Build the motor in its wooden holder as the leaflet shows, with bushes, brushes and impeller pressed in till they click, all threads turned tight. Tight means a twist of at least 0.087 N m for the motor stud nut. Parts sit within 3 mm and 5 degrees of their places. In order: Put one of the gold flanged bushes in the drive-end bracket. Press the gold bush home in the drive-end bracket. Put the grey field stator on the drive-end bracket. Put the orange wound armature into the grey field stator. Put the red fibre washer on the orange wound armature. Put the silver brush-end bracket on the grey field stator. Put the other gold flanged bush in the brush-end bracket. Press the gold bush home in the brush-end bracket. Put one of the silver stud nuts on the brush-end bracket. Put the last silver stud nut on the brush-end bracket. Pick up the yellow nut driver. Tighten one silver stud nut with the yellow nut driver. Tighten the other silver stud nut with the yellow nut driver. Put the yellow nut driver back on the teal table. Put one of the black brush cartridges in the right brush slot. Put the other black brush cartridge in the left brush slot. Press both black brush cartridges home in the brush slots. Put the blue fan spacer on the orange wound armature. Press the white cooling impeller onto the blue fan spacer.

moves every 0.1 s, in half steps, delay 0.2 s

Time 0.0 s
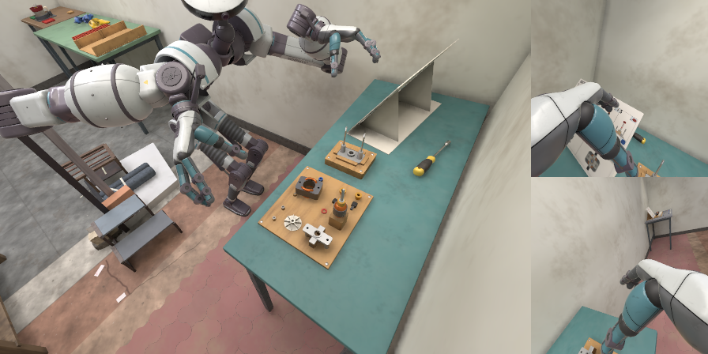C549 R461604343568565464452503413119t521486652i530630654m506630655e324578387 L559608458524563426403522487119t521513652i530370654m506370654e566656569

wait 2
L501500503
L505502504
L508502507502500501500
L509502510502502501500
L512502515503502499500
L513504517503502499500
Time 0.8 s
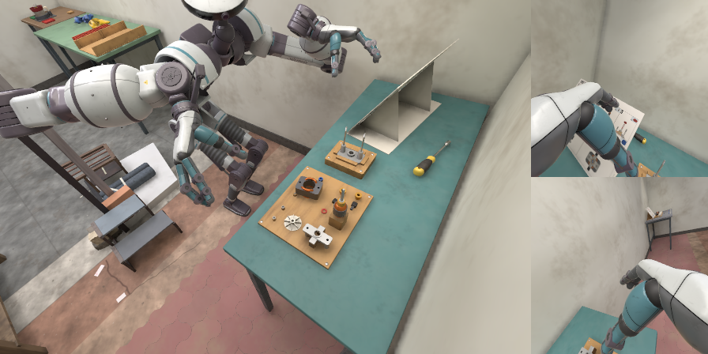C549 R461604343568564464452503413119t521486652i530630654m506630655e324578387 L560608459524564426403522488119t521513652i530370654m506370654e566656571

L516504520504502499500e493508525
L520506522504502501500e492510529
L521506524504502499500e492510535
L522506529504504499500e490508541
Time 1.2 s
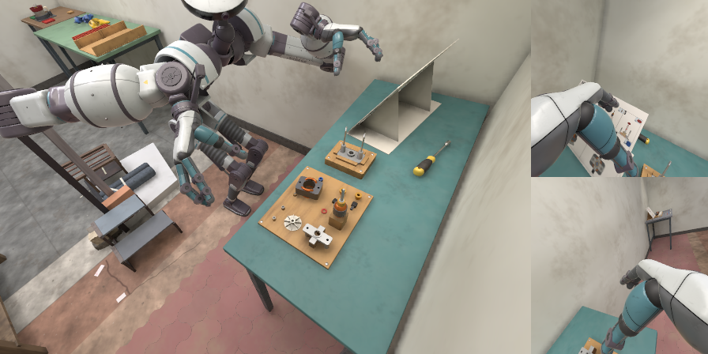C549 R461604343568564464452503413119t521486652i530630654m506630655e324577387 L563609463523565428403522490119t521513652i530370654m506370654e564658576

L524504534504504499500e489508545
L525506538506504500500e487506549
L500500500500500500500
hold
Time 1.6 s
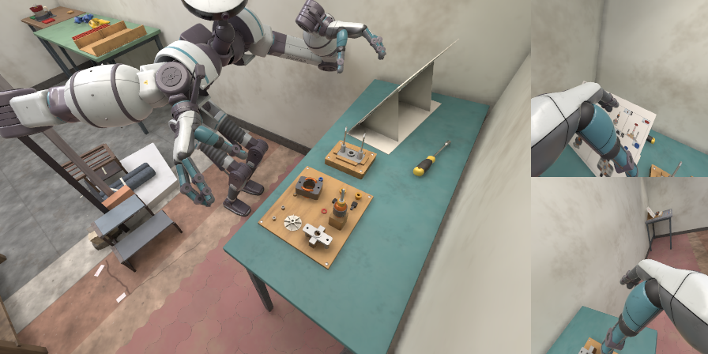C549 R461605343568564464452503413119t521486652i530630654m506630655e324578387 L567610467521567429403523492119t521513652i530370654m506370654e563659582

hold
hold
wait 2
B500498498
B499493495
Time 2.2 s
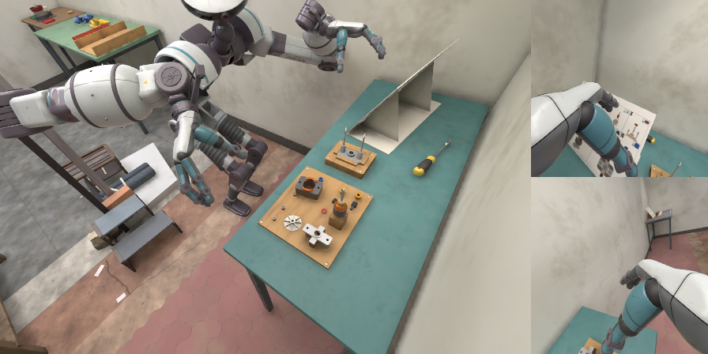C549 R461604343568564464452503413119t521486652i530630654m506630655e324578387 L567610467521567429403523492119t521513652i530370654m506370654e563659582

L500500500 B498486491
B496479488
B495473484
B494469481
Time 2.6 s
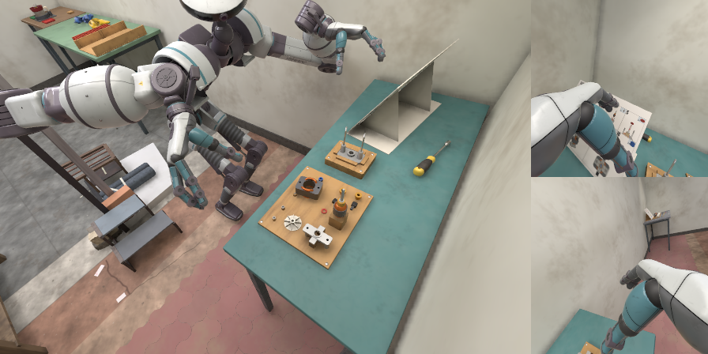C549 R455604338567565463450502414119t521486652i530630654m506630655e318578385 L563610461519567428403522495119t521513652i530370654m506370654e561659575

B494466479
B494464478
B494463477
B493463477
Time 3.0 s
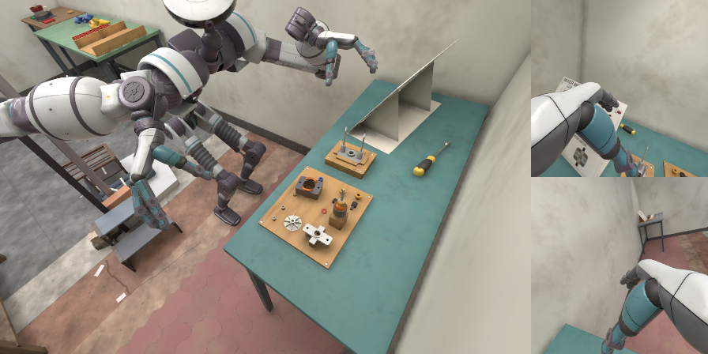C549 R432604324564564459444502417119t521486652i530630654m506630655e302578380 L548610439515567427403523501119t521513652i530370654m506370654e555659555

B493464478
B494466479
B495470481
B496474484
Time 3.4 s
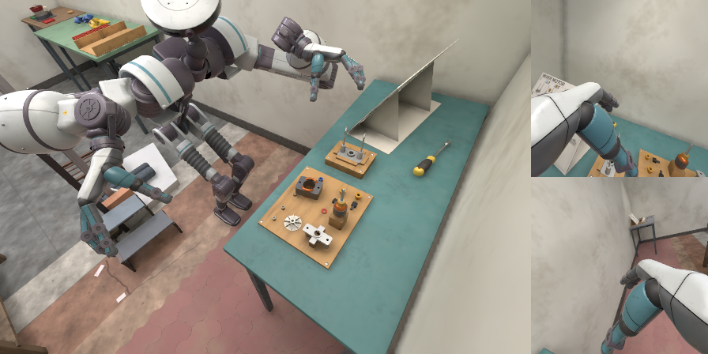C549 R412604312562564455440503420119t521486652i530630654m506630655e283578375 L534610421511567426403523506119t521513652i530370654m506370654e547659534

B497480488
B498486492
B499493496
hold
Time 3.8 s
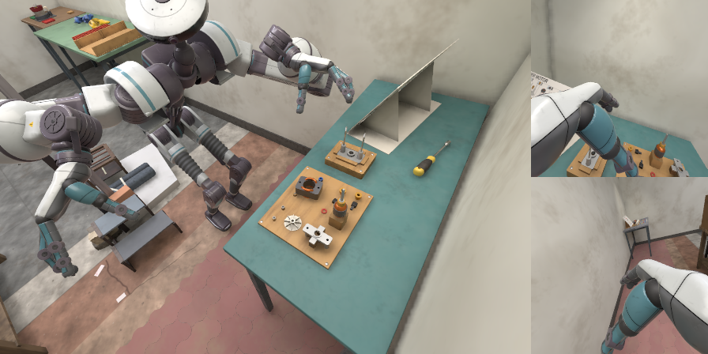C549 R398605305560564453437503423119t521486652i530630654m506630655e272578373 L524610408508567426403523510119t521513652i530370654m506370654e542658522

hold
hold
hold
hold
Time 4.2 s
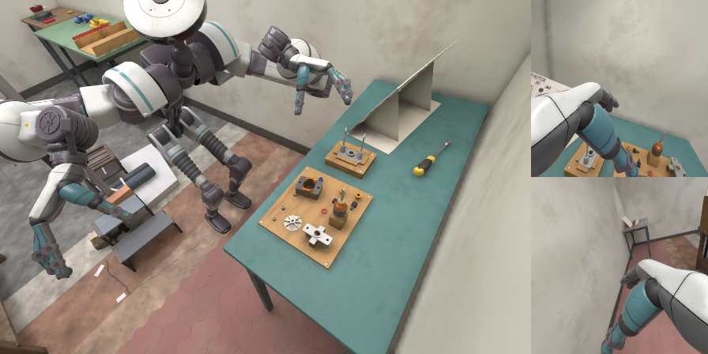C549 R399604305560564453437502423119t521486652i530630654m506630655e272578373 L525610409508567426403523510119t521513652i530370654m506370654e542659522

hold
hold
L503500505
L505500507
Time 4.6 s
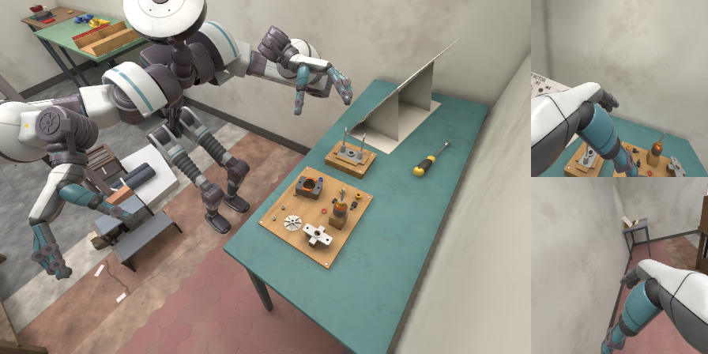C549 R398604305560564453437503423119t521486652i530630654m506630655e271578373 L525610408508567426403523510119t521513652i530370654m506370654e542659522

L507502509502502502500
L508502513
L512500516e497508520
L513502520502502500500e495510521
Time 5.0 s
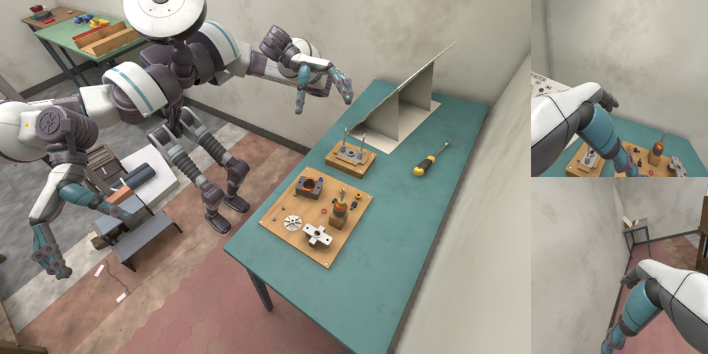C549 R398604305560564453437503423119t521486652i530630654m506630655e271578373 L526610410507567427403522511119t521513652i530370654m506370654e542659524

L515502523502502502500e494510527
L516502527502504502500e495508534
L517500531502504502500e494508538
L519502535502504502500e491510541
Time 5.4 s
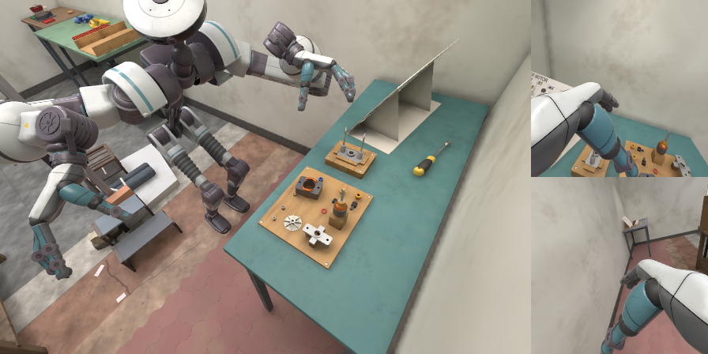C549 R398604305560564453437503423119t521486652i530630654m506630655e271577373 L529610415505568427403521513119t521513652i530370654m506370654e541661530

L520500538502504502500e491508545
L520500542502504502500e488508549
L519498546502504500500e488506553
L519496549502506500500e485504556
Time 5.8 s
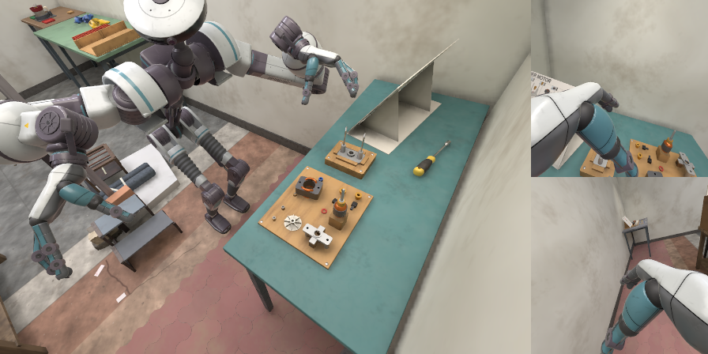C549 R398604305560564453437503423119t521486652i530630654m506630655e271578373 L533611422501569428403519516119t521514652i530370654m506370654e539662539

L518496553502506500500e485504558
L518492555502506500500e484500560
L513490557502508498500e482498564
L511488560502508498500
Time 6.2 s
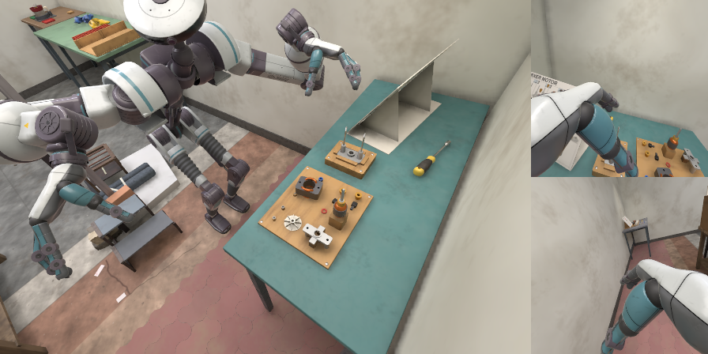C549 R398605305560564453437503423119t521486652i530630654m506630655e271578373 L536610433499570429404518520119t521514652i530370654m506370654e536663551

L508486562503508496500
L504484563503510496500
L501482561503510494500e477488571
L497484556501510494500e473486571
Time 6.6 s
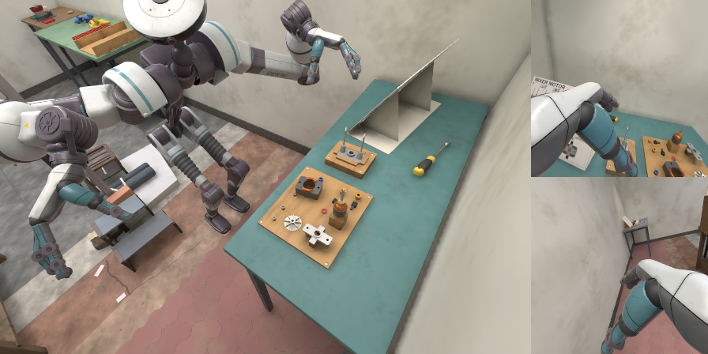C549 R398604305560564453437503423119t521486652i530630654m506630655e271577373 L538607446496571430406520526119t521514652i530370654m506370654e531662564

L496488552501510494500e470490564
L493494545503512494500e471496556
L494498538503512494500e472498550
L495504530503512494500e470500546
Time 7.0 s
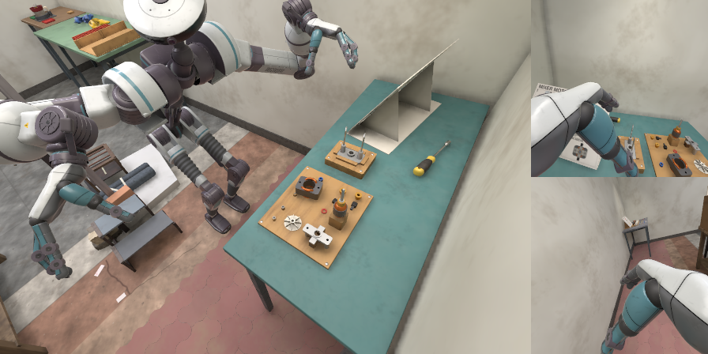C549 R398604305560564453437503423119t521486652i530630654m506630655e271577373 L537605458493573431409525535119t521514652i530370654m506370654e525660577

L496510526503510496500e471504542
L496514524503510496500e469508540
L497518522501510496500e466510537
L499518520501510494500e464510537
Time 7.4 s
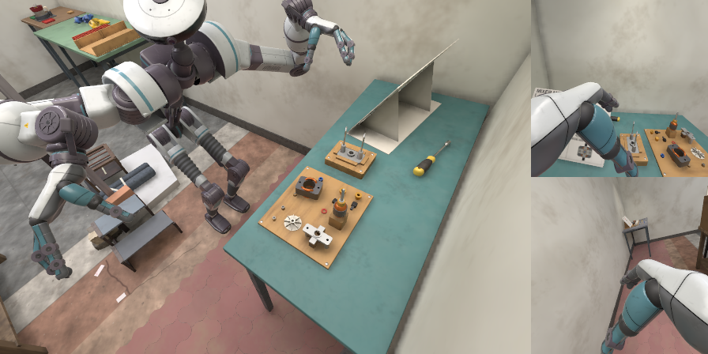C549 R398605305560564453437503423119t521486652i530630654m506630655e271578373 L536606462491574433413527541119t521514652i530370654m506370654e519661586

L499522520501510494500e464510535
L499520520501510496500e464508535
L499520520503508496500e466506537
L499518520503508494500e466502535
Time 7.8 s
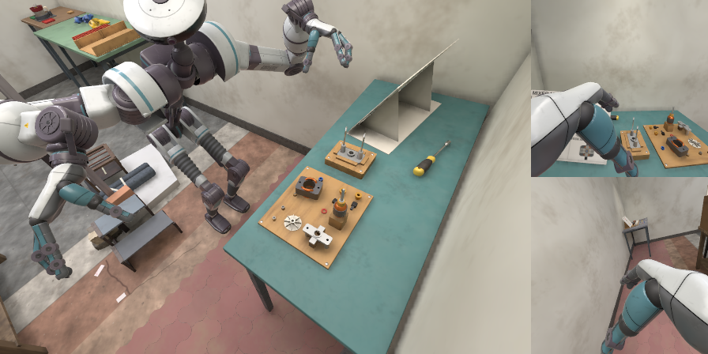C549 R398604305560564453437503423119t521486652i530630654m506630655e271578373 L535611467489574434417530547119t521514652i530370654m506370654e512663593

L499518522501508494500e462502535
L499518522501508494500e462500537
L501518522501508492500e462496537
L499516520501508492500e464492537
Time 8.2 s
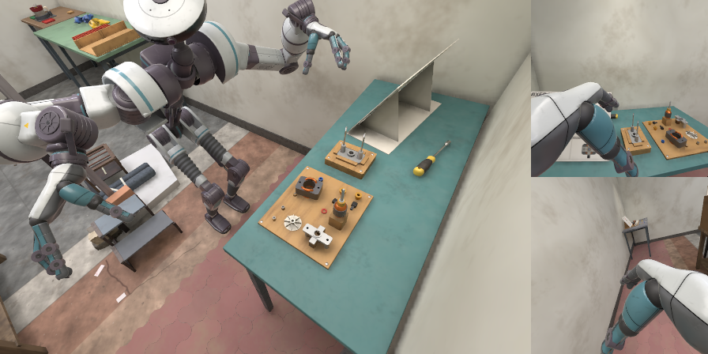C549 R398604305560564453437503423119t521486652i530630654m506630655e271577373 L535615472489575435421533552119t521514652i530370654m506370654e505664601

L499512520501508492500e464490537
L499512522501508492500e462488537
L499510522501506492500e462488535
L499510522501506492500e464486533
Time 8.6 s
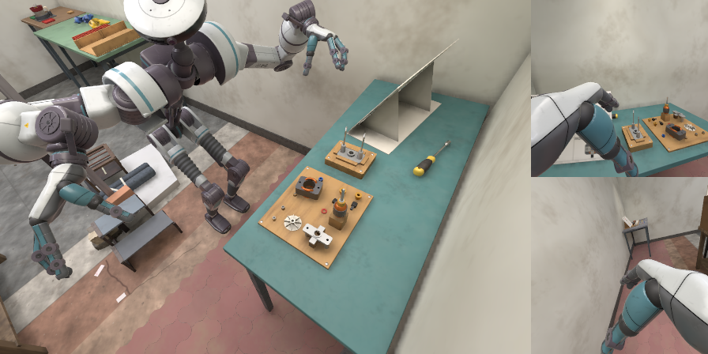C549 R398604305560564453437503423119t521486652i530630654m506630655e271578373 L535617476490576436426537556119t521514652i530370654m506370654e497662608

L499508520502506490500e466482533
L499508518502506490500e466480533
L497506518502506490500e467478531
L499506518502506490500e467476531
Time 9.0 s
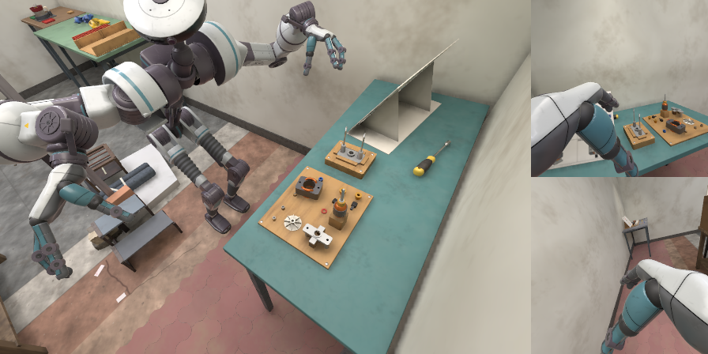C549 R398604305560564453437503423119t521486652i530630654m506630655e271578373 L535619480493578437431541559119t521514652i530370654m506370654e490659615

L499504518502506490500e469474530
L499502516502506490500e471474530
L500500514502506490500e473472530
L500500514502506490500e473470528
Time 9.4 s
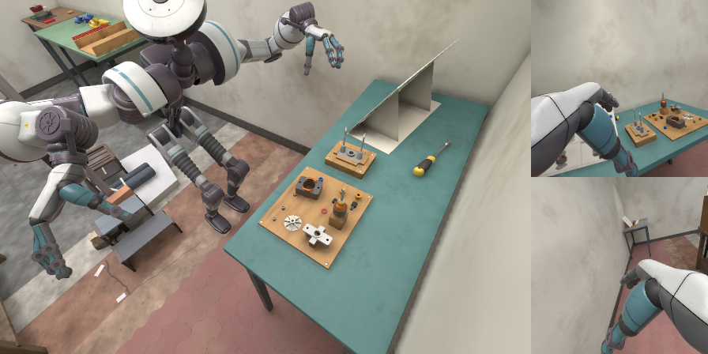C549 R398604305560564453437503423119t521486652i530630654m506630655e271577373 L535620484496579438437546563119t521514652i530370654m506370654e484653621

L500500512502504490500e474470526
L500500512502504490500e474470524
L500498510502504488500e478468521
L500496510502504488500e478466521
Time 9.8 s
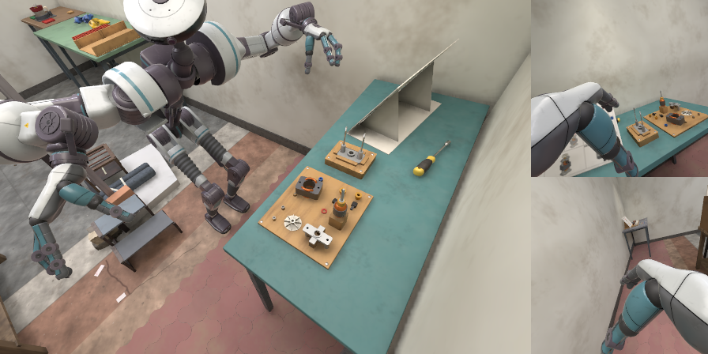C549 R398604305560564453437503423119t521486652i530630654m506630655e271577373 L535620486500579439442549565119t521514652i530370654m506370654e478647626

L501496508502504490500e481466519
L501496508502504490500e483466516
L501496506502504490500e483466518
L501496506500504490500e481466515
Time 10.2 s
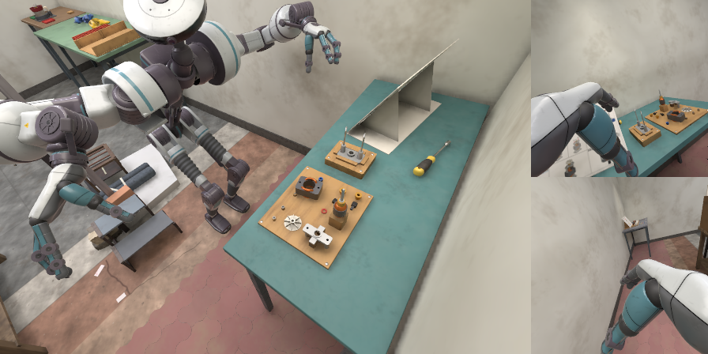C549 R398604305560564453437503423119t521486652i530630654m506630655e271577373 L535619488504580440448553567119t521514652i530370654m506370654e475640629

L501496504502504490500e486466514
L501494504502504490500e488468512
L502494502502504490500e490468511
L502496502502504490500e491468509
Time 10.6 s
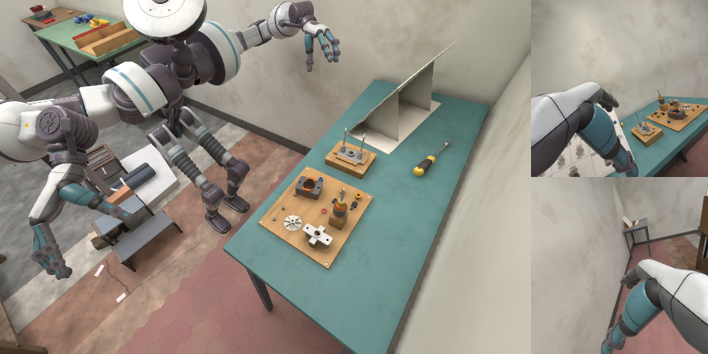C549 R398605305560564453437503423119t521486652i530630654m506630655e271577373 L536618490509580441455556569119t521514652i530370654m506370654e472633632

L502494500502504490500e493470509
L502496500501502492500e493470507
L502494498501502492500e493468509
L502494498501502492500e495468505
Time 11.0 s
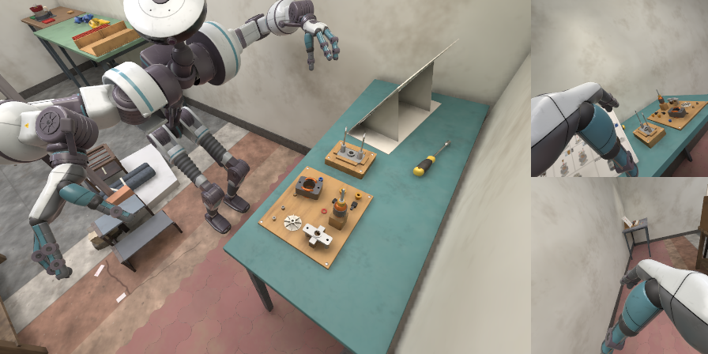C549 R398605305560564453437503423119t521486652i530630654m506630655e271578373 L536617490512580441459558571119t521514652i530370654m506370654e470627634

L502496498501504492500e497474504
L502496498501504492500e497478504
L504496499501502494500e497478506
L502496498501502494500e497476504
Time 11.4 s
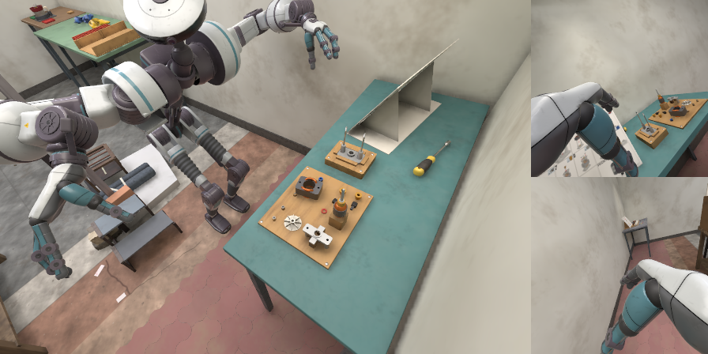C549 R398604305560564453437503423119t521486652i530630654m506630655e271577373 L537616490516580442464559572119t521514652i530370654m506370654e469622635

L503496496501502494500e499482504
L503494496499502494500e495480503
L502498498501502494500e498482502
L500498498e498482502
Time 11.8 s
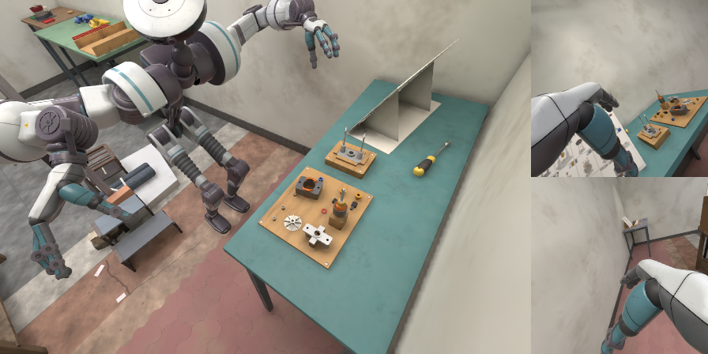C549 R398604305560564453437503423119t521486652i530630654m506630655e271577373 L538615489518579442468560573119t521514652i530370654m506370654e469617636

L500496498501502496500e500486500
L503496496e500484502
L502498498501500496500e500488500
L500500498501500496500e498492502
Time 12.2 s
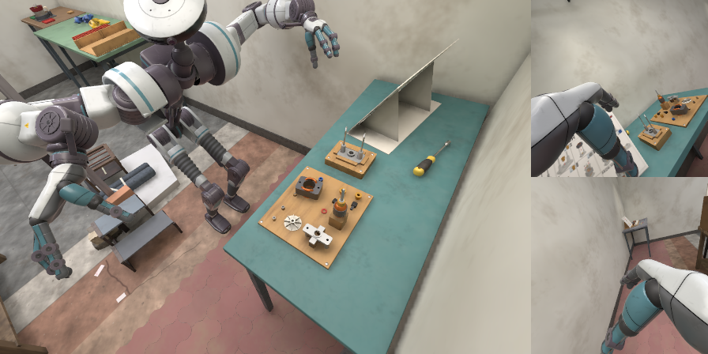C549 R398604305560564453437503423119t521486652i530630654m506630655e271578373 L538614489520579442470561574119t521514652i530370654m506370654e469614636

L500500498e500496500
Le500492500
L500498498500500498500
L500500500
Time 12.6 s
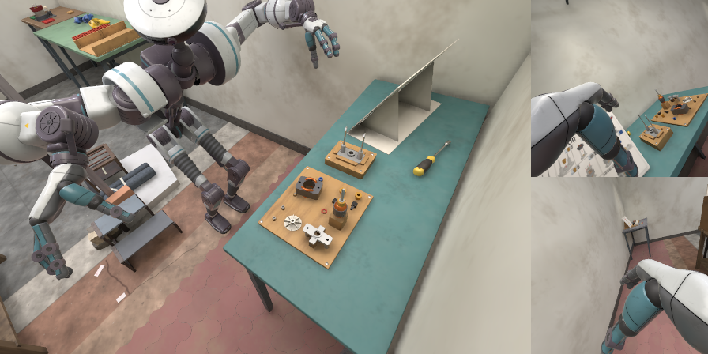C549 R398604305560564453437503423119t521486652i530630654m506630655e271578373 L538614488521579442472561574119t521514652i530370654m506370654e469612636

hold
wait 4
R504504501502498502500
R508508503503494505500
R513512506505490507500
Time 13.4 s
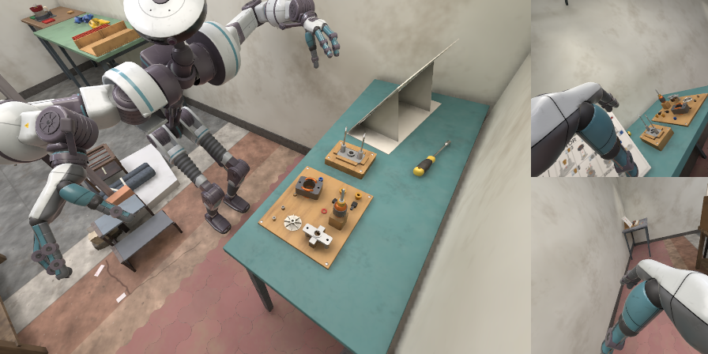C549 R398604305560565453437503423119t521486652i530630654m506630655e272578373 L538614488522579443472561574119t521514652i530370654m506370654e469612636

R517514507505486509500e504510490
R521518509506482511500e504516486
R524522512508478513500e506516485
R528524515508476515500e509516481
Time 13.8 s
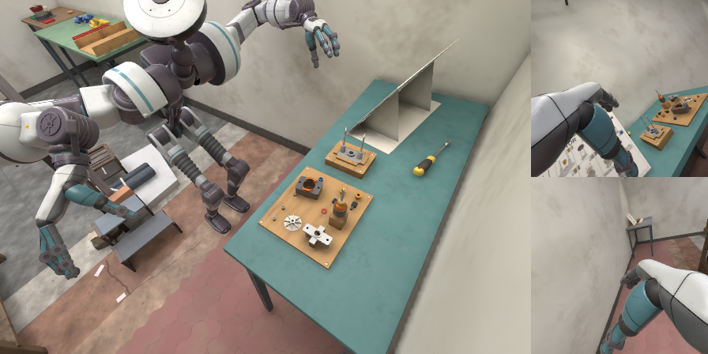C549 R401607307560569460443502418119t521486652i530630654m506630655e272579371 L538614488522579443472561574119t521514652i530370654m506370654e469612636

R534526517507472517500e512516478
R537528522509468518500e512518478
R538530526509462518500e511522480
R540530529507458519500e516522476
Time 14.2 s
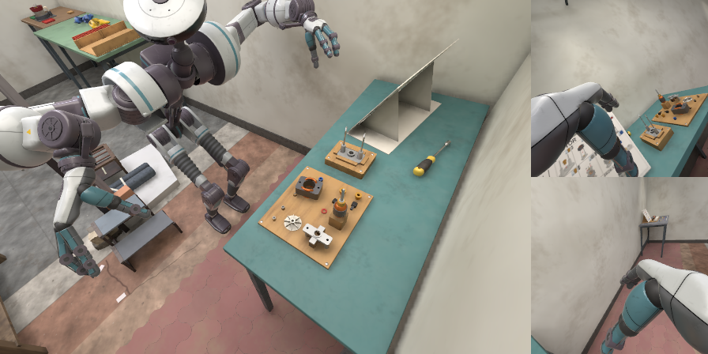C549 R407613310557578474458500409119t521486652i530630654m506630655e275583366 L538614488522579443472561574119t521514652i530370654m506370654e468612636

R544528531507456519500e517520472 L500498500
R545526535507452517500e518524473
R546526540505450517500e519528471
R546522542504446515500e521528471
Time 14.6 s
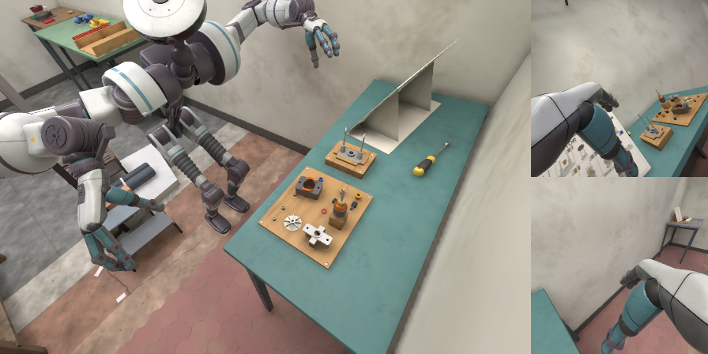C549 R416619317550586495486502401119t521486652i530630654m506630655e278588360 L538614488522579443472561574119t521514652i530370654m506370654e469612636

R546518542502444512500e523526471
R546516544500442510500e522524473
R545516546497442508500e524524473
R545510546495440505500e525528472
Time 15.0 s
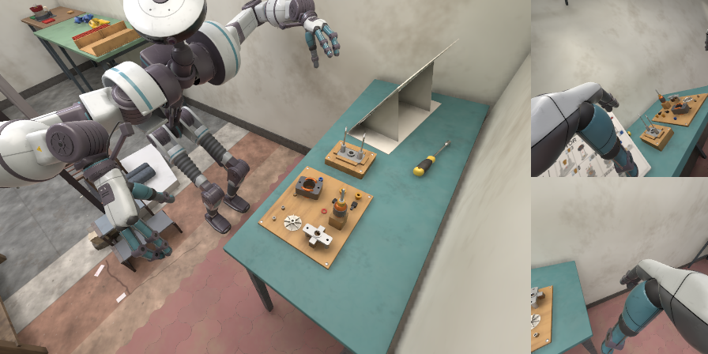C549 R425624327539591513524504403119t521486652i530630654m506630655e283593354 L538614488522579443472561574119t521514652i530370654m506370654e469612636

R546506544493440503500
R544504543494440501500
R544502543492440499500
R542496541489440494500
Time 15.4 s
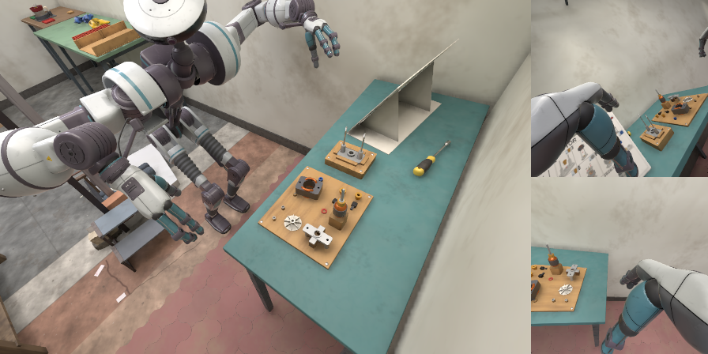C549 R433626336527594523562501421119t521486652i530630654m506630655e289599348 L538614488522579443472561574119t521514652i530370654m506370654e469612636

R540494541487442490500
R538492538488446488500
R539490535488448486500
R539490533486452486500
